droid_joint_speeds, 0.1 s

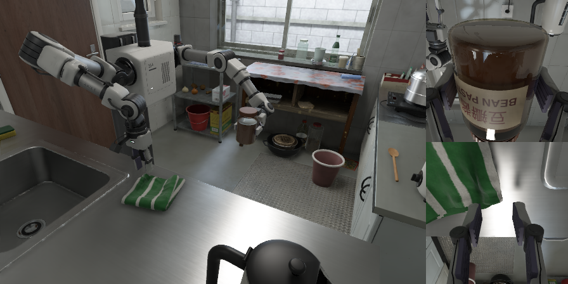R joints 159 59 110 -69 -57 111, 453 -506 49, 5 0 -100, -100 0 -5, 36. L joints 100 -17 51 103 -80 48, 678 -146 89, -1 -100 0, 100 -1 0, 80. Torso joints 643. Camera 1020 -1051 582, -41 76 -50, 88 48 1

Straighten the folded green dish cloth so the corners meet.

[0.04, 0.27, 0.10, -0.40, 0.05, 0.18, 0.62, 0.00, 0.01, 0.00, 0.00, -0.01, 0.00, 0.27, 0.000]
